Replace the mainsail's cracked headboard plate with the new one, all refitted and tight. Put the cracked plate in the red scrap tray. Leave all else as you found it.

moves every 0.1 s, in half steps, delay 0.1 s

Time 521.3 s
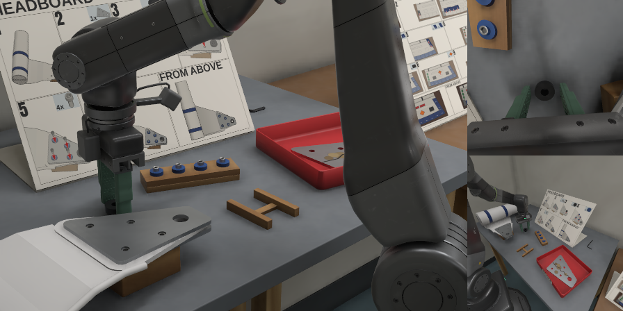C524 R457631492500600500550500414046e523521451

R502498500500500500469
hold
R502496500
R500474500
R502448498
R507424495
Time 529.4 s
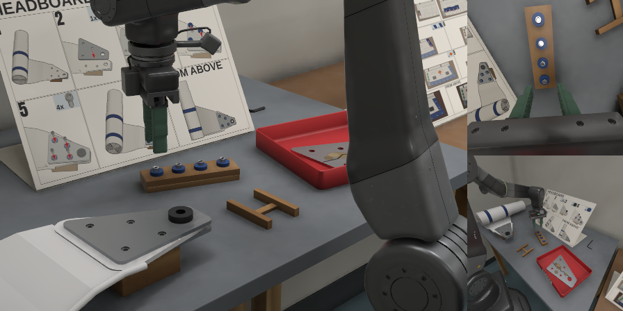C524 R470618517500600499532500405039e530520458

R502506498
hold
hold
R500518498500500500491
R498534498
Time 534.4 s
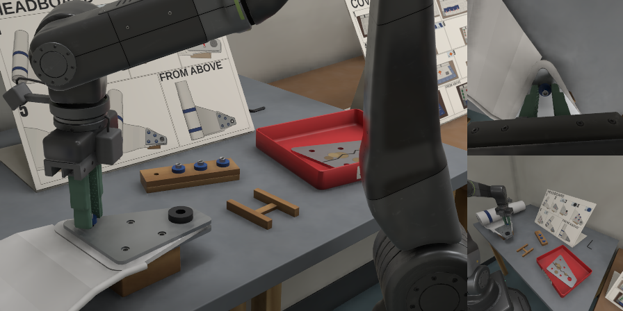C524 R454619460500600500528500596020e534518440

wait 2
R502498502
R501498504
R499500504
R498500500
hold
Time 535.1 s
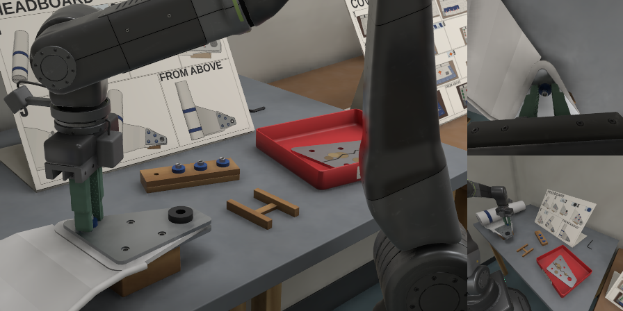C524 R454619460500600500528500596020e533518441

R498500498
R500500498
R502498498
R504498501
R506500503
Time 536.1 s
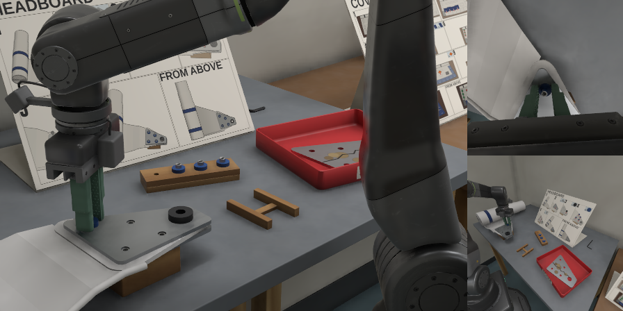C524 R454619460500600500528500596020e534518441

R500500500
hold
hold
R502498500500500500510
R502498500500500500507
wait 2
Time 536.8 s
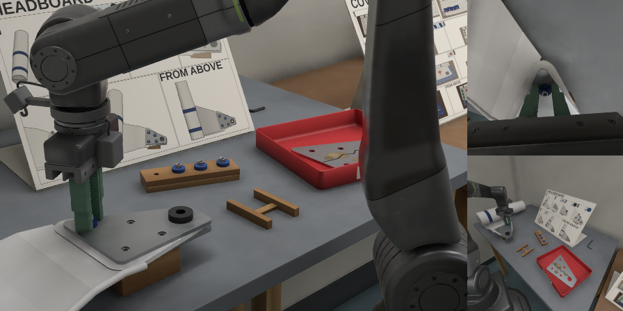C524 R454619460500600500528500596022e534518441

hold
hold
R502494500
R502486500
R502484498
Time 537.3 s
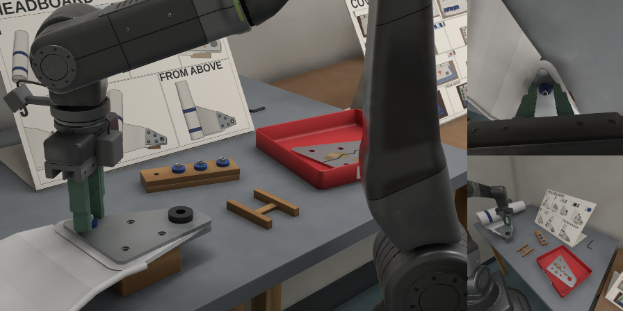C524 R454618460500600500528500596027e534518440

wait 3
R502500502500500500473
hold
R502498500
hold
hold
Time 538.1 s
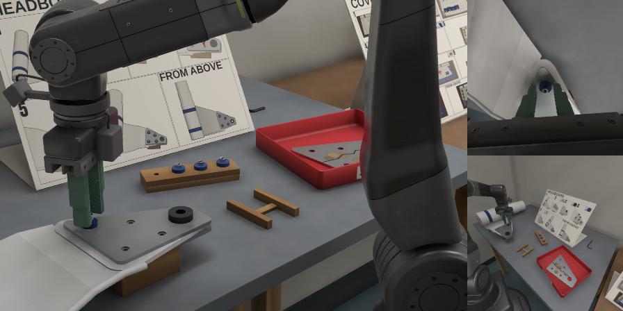C524 R454617460500600500528500596027e535518440

hold
hold
hold
R502500500500526502500
R502500500500574502500
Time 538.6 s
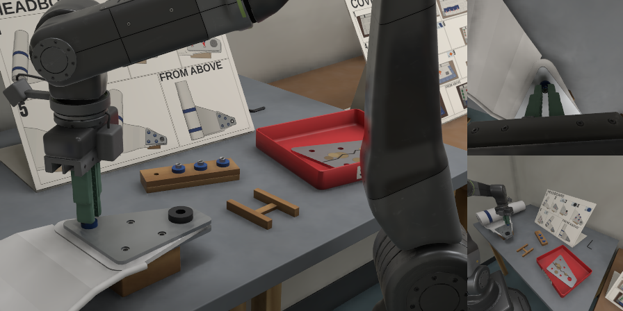C524 R454617460500600500528500596009e535518440

R502500500498608500500
R502500500498616500500
R502500500500618500500
R502500500500618500500
R502500500500618500500
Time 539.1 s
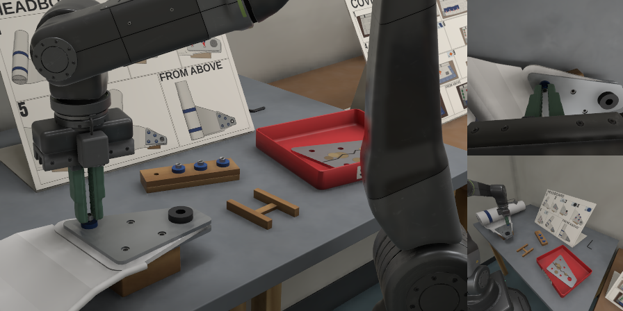C524 R454617460500600500593500536009e535517440

R502500500500620500500
R502500500500620500500
R502500500500618500500
R502500500500618500500
R502500500498618500500
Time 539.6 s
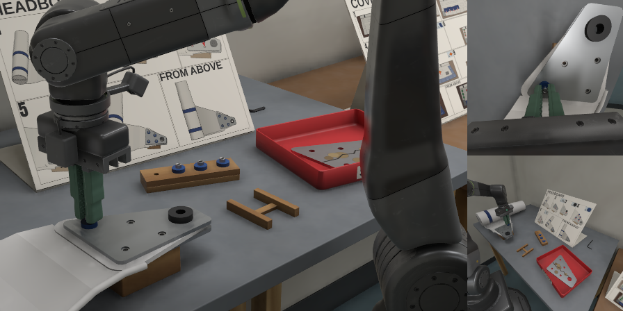C524 R454617460500600500574500432009e535517440

R502500500498618500500
R502500500500620500500
R502500500500620500500
R502500500500618500500
R502500500500618500500
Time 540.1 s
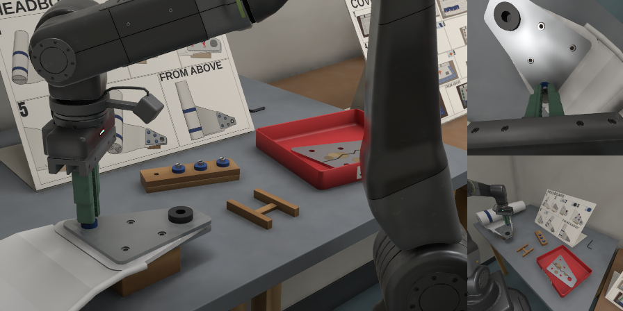C524 R454617460500600500471500404009e535518440

R502500500500618502500
R502500500500618502500
R502500500500620500500
R502500500498620500500
R502500500498618502500
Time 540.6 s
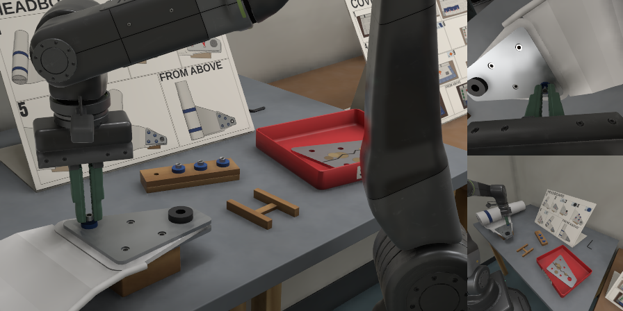C524 R454617460500600500401500483009e535518440

R502500500500618500500
R502500500500618500500
R502500500500618500500
R502500500500620500500
R502500500500592500500
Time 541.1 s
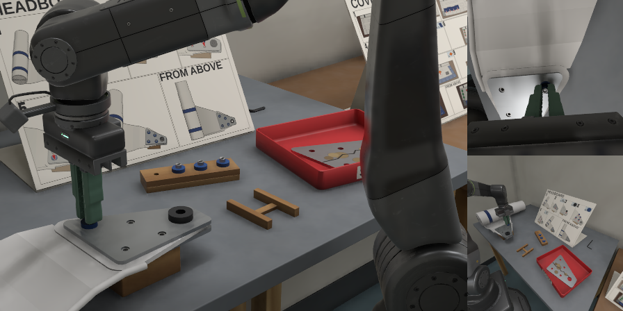C524 R454617460500600500441500581009e535518440

R502500500500544500500
R502500500500512500500
hold
hold
R502500500500500500510
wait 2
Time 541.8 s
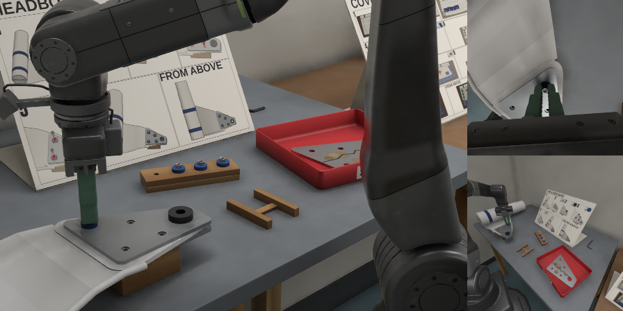C524 R454617460500600500480500598009e535518440

hold
hold
R500498500
R500498500500472500500
R502498500500426500500
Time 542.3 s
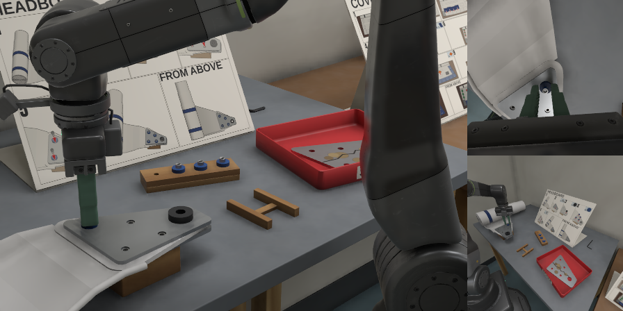C524 R454617460500600500478500598019e535518440

R502500500500394500500
R502500500500382500500
R502500500500380500500
R502498502500382500500
R502498502500382500500
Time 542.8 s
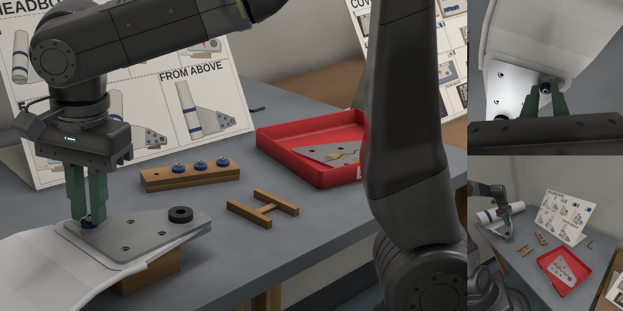C524 R454617460500600500406500533019e535518440

R502498500500382500500
R502500500500382500500
R502500500500380500500
R502500500500380500500
R500498500500382500500
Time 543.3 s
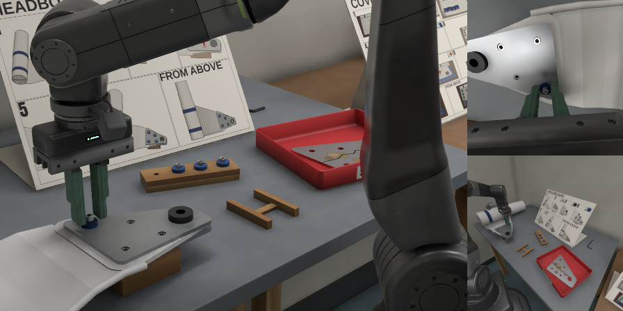C524 R454617460500600500429500430019e535518440

R500498500500382500500
R502500500500382500500
R502500500500382500500
R502498502500380500500
R502498502500380500500
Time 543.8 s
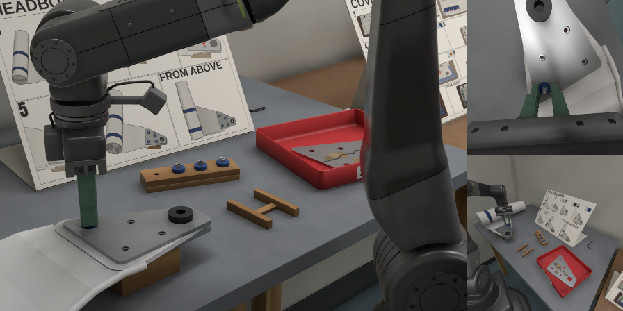C524 R454617460500600500531500405019e535518440

R502500500500382500500
R502500500500382500500
R502498500502382500500
R502498500502382500500
R502500500500380500500
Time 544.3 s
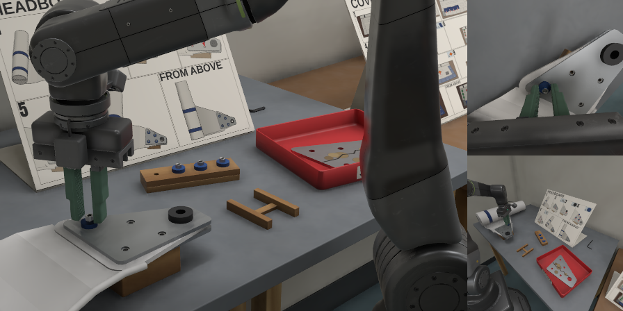C524 R454617460500600500599500486019e535518440

R502500500500380500500
R502500500500382500500
R502498500500382500500
R502498500500382500500
R502498500500408500500
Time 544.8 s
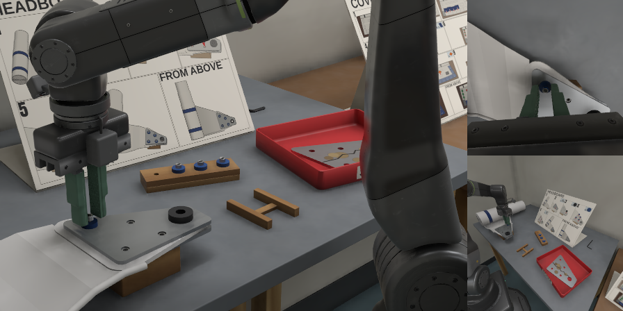C524 R454617460500600500556500583019e535518440

R502500500500454500500
hold
hold
hold
R502498502500502502481
hold
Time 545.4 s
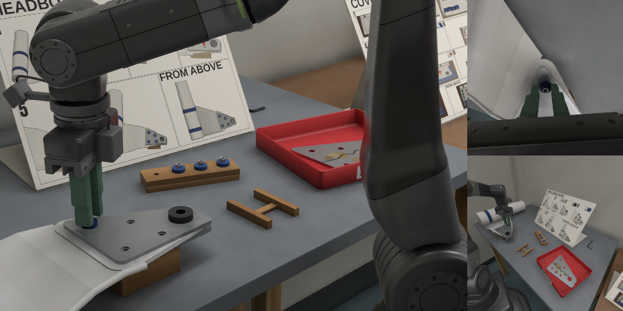C524 R454617460500600500527500596019e535518440

R502498500500500500500
R500500500
hold
hold
R500500500498526500500
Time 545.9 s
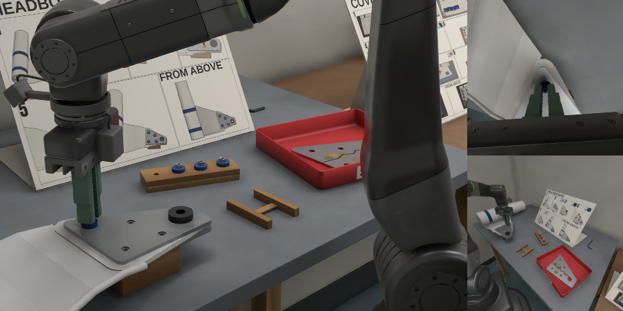C524 R454617460500600500528500596008e535518440

R500500500498574500500
R500500500500608502500
R500500500500618502500
R500500500500618500500
R502500500500618500500
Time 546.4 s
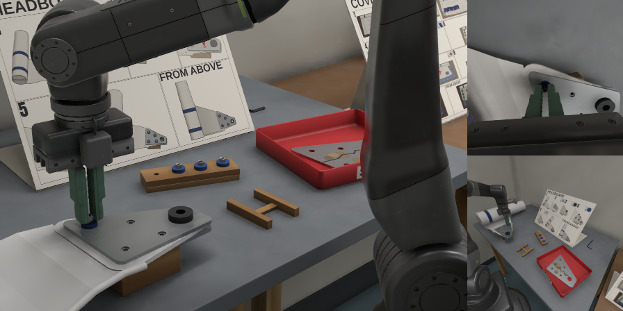C524 R454617460500600500589500547008e535518440

R502500500500620500500
R502500500500620500500
R502500500500618500500
R502500500500618500500
R502500500498618500500
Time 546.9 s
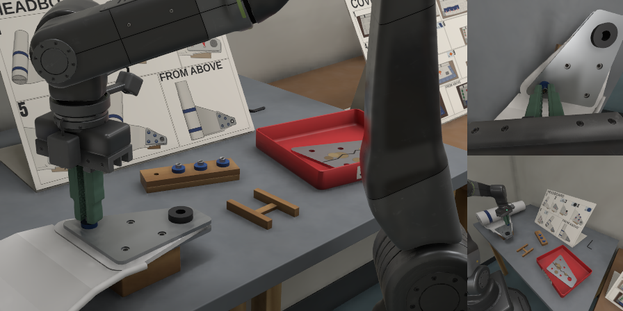C524 R454617460500600500581500441008e535518440

R502500500498618500500
R502500500500620500500
R502500500500620500500
R502500500500618500500
R502500500500618500500
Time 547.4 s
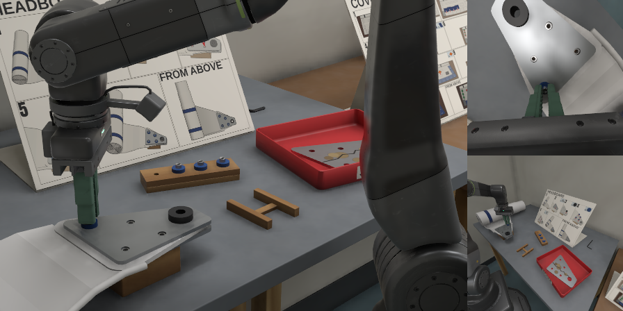C524 R454617460500600500482500402008e534518440

R502500500500618500500
R502500500500618502500
R502500498500620502500
R502500498498620500500
R502500498498618500500
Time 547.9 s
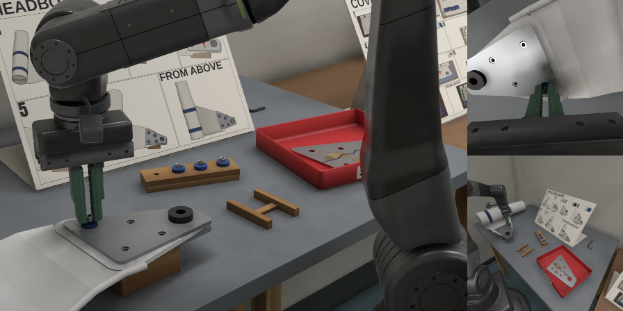C524 R454617460500600501404500473008e535518440

R502500498500618502500
R502500498500618502500
R502500498498618500500
R502500500498618500500
R500500500500620500500
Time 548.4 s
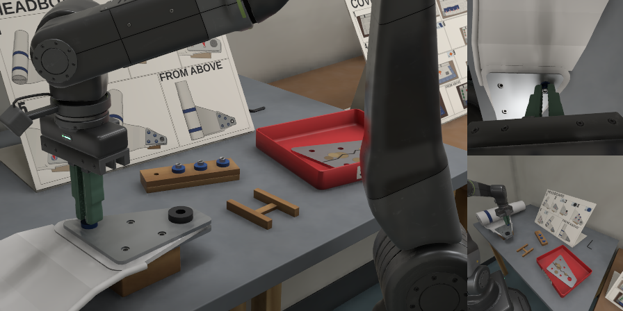C524 R454617460500600500433500574008e535518440

R500500500500592500500
R500500500500544500500
R500500500500512502500
hold
hold
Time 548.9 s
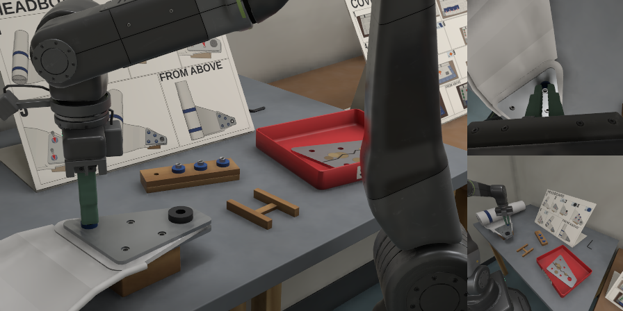C524 R454617460500600500480500598008e535518440

R500500500500500500510
hold
hold
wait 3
R502498500500472500500
R502498500500426500500
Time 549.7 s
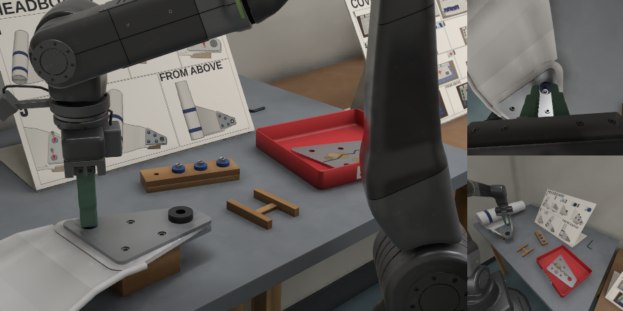C524 R454618460500600500480500598018e534518440

R502500500500394500500
R502500500500382500500
R502500500500380500500
R502498500500382500500
R502498500500382500500
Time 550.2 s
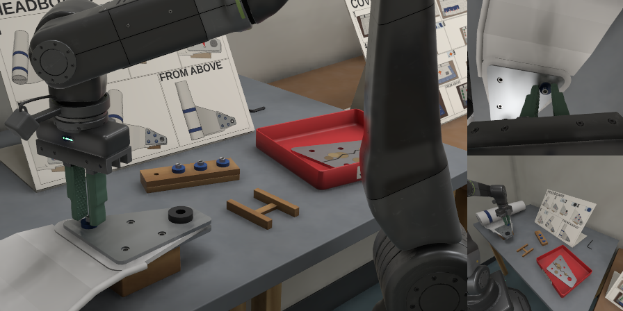C524 R454618460500600500410500543018e534518440

R502498500500380500500
R502500502500380500500
R502500502500382500500
R502500500500382500500
R502498500500382500500
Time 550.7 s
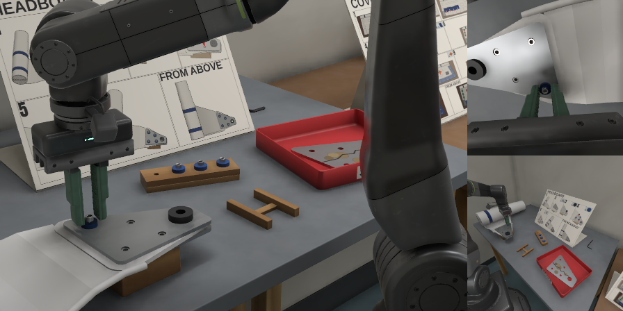C524 R454618460500600500421500438018e535518440

R502498500500382500500
R502498500500382500500
R502500500500380500500
R500500500500380500500
R500500500500382500500
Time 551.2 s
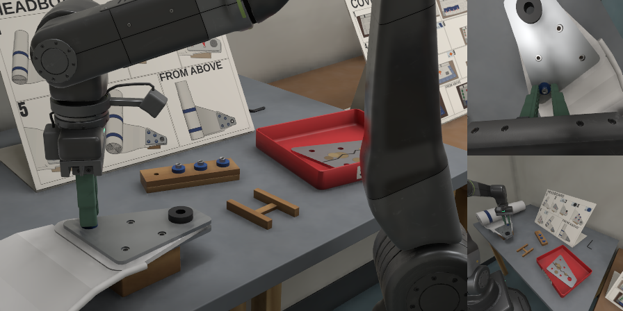C524 R454617460500600500521500402018e535518440

R502498500500382500500
R504498501500382500500
R502500502500382500500
R502500502500380502500
R502500500500380502500
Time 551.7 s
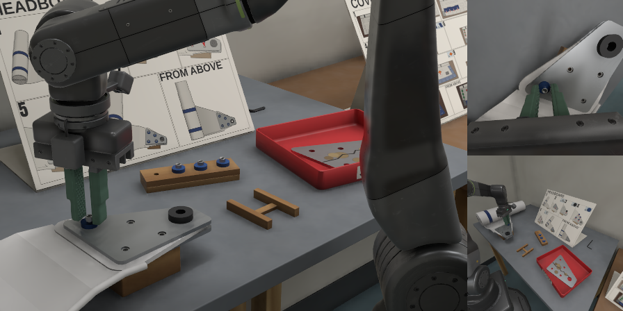C524 R454617460500600500597500475018e534518441

R502498500502382500500
R500498500502382500500
R502500500500382500500
R502500500500382500500
R502498500500408500500
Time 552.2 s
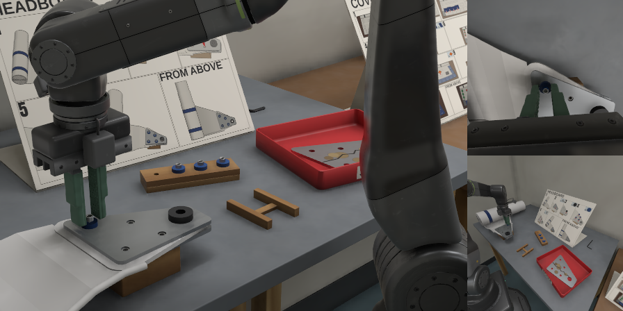C524 R454618460500600500565500576018e534518440

R502498500500454500500
hold
hold
R502500500500502502482
hold
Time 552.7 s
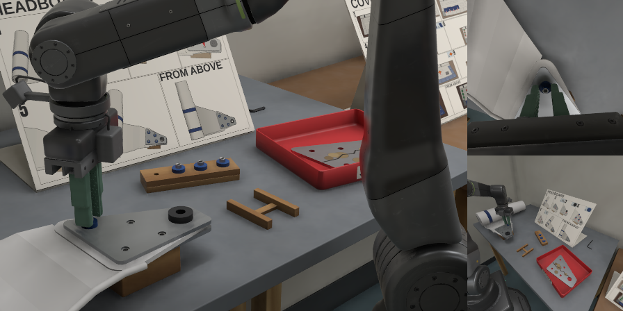C524 R454617460500600500527500596018e534518440

R502498500500500500500
hold
R500498500
hold
R500498500500508500500
R500498500500550500500
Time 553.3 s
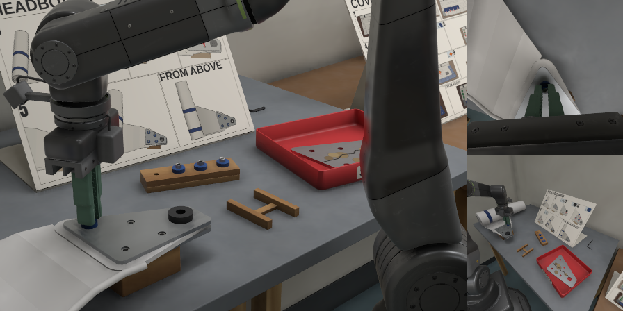C524 R454618460500600500528500596009e535518440

R500498500500594502500
R500498500500614502500
R500498500498620500500
R500498500498620500500
R502498502500618500500
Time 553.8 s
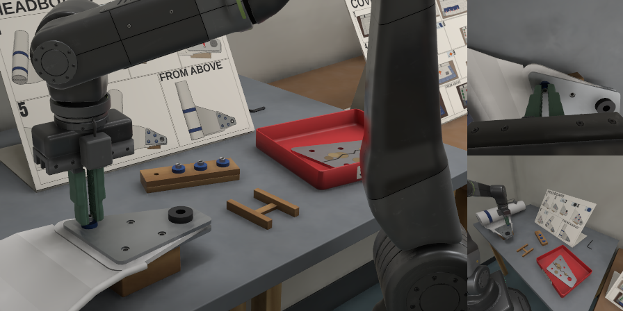C524 R454618460500600500589500546009e534518440

R502498502502618500500
R502498502500618500500
R502498500500618500500
R502498500500620500500
R502498500500620500500
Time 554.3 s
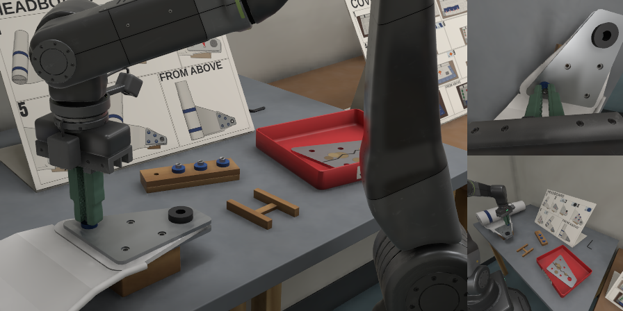C524 R454618460500600500581500441009e534518440

R502498500500618500500
R502498500500618500500
R502498500500618500500
R502498500500618500500
R502498500500620500500
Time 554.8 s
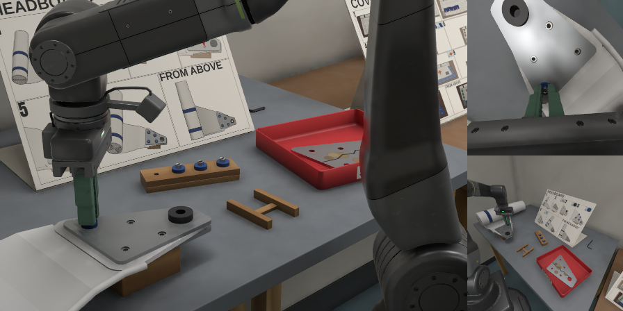C524 R454618460500600500483500402009e534518440

R502498500500620500500
R502498500500618500500
R502498498500618502500
R502498498500618502500
R502498498500618500500
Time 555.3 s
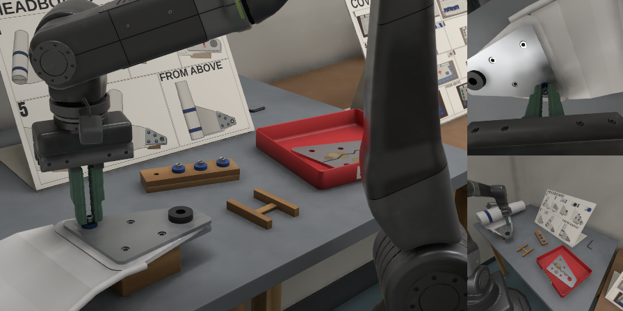C524 R454618460500600500404500472009e534518440

R502498498498618500500
R502498498498620502500
R500498498500620502500
R500498500500618500500
R500498500500610500500
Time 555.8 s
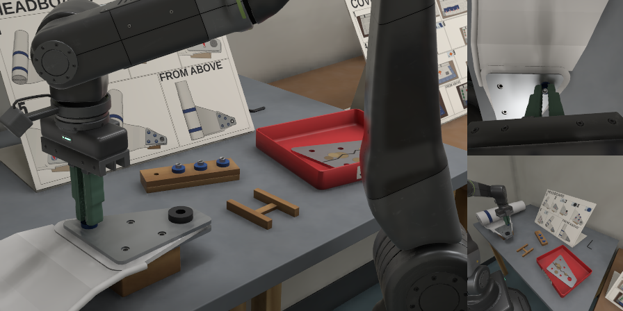C524 R454618460500600500433500574009e534518440

R500498500500570502500
hold
hold
R500498500500500500500
hold
R500498500500500500510
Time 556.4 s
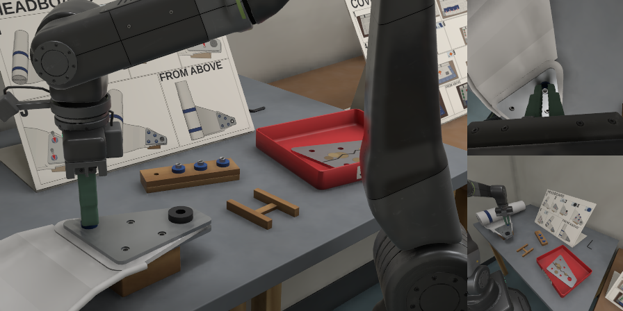C524 R454618460500600500480500598009e534518440

hold
hold
hold
R502500500500490500500
R502500500500450500500
R502500500500406500500
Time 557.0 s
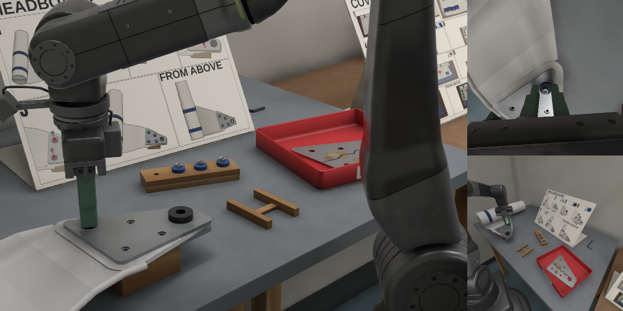C524 R454618460500600500478500597019e534518440

R502498500500386500500
R502498500500382500500
R502498500500382500500
R502500500500382500500
R502500500500382500500
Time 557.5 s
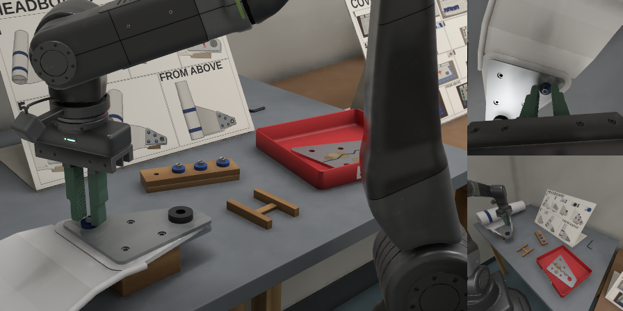C524 R454618460500600500406500534019e534518440

R502498500500382500500
R502498502500382500500
R502500502500382500500
R502500500500382500500
R502498500500382500500
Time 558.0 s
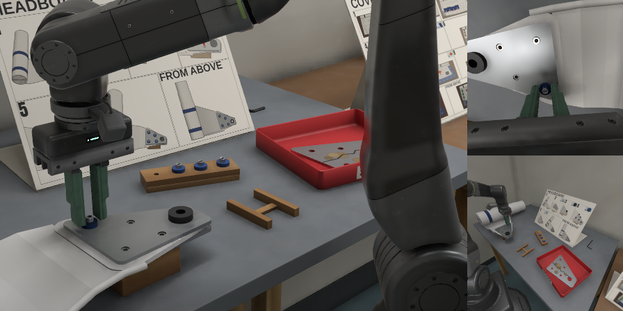C524 R454618460500600500428500431019e535518440

R502498500500382500500
R500500500500382500500
R500500500500380500500
R502498500500380500500
R502498500502382500500
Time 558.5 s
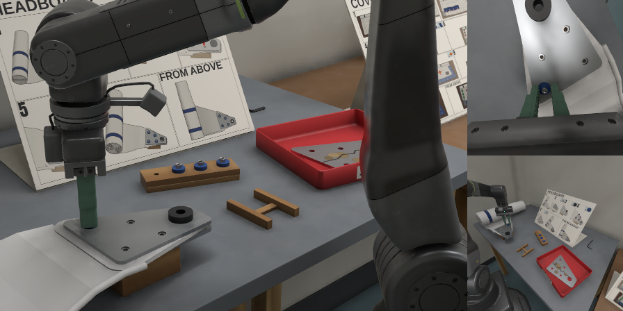C524 R454618460500600500531500405019e534518441

R502498500502382500500
R502500500500382500500
R502500502500382500500
R502500502500382500500
R502498500500382500500
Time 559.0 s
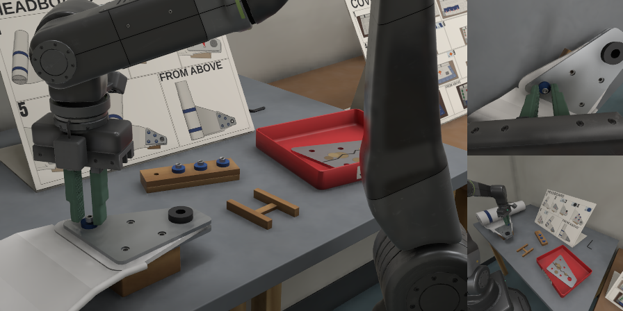C524 R454618460500600500599500485019e534518440

R502498500500382500500
R502498500500382500500
R502500500500382500500
R502500500500390502500
R502500500500430502500
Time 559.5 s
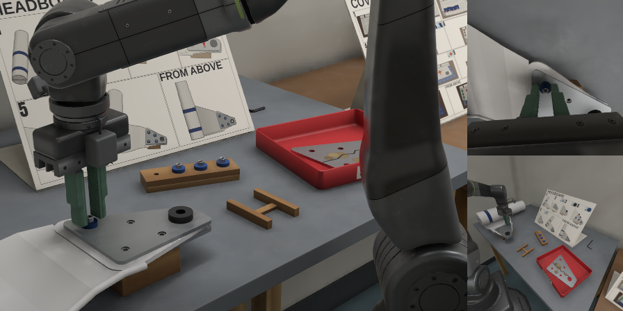C524 R454618460500600500557500582019e534518440

hold
R500498500500496500500
hold
hold
R502500500500500500481
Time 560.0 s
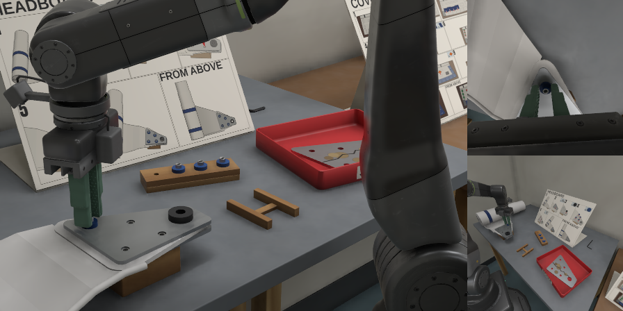C524 R454618460500600500529500596019e534518440

hold
hold
hold
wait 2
R502498500500510500500
R502498500500550500500
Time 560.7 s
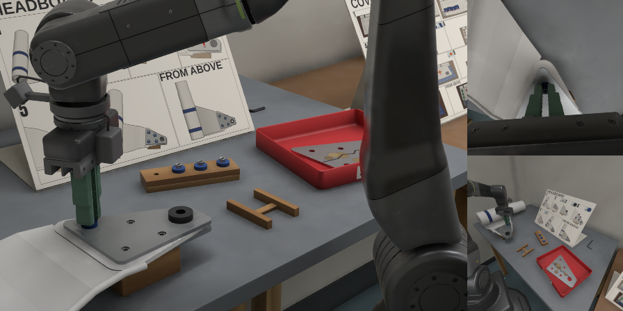C524 R454618460500600500529500596009e534518440

R502498500500594500500
R502498500500614500500
R502498500500618500500
R502498500500618500500
R502498498500618502500
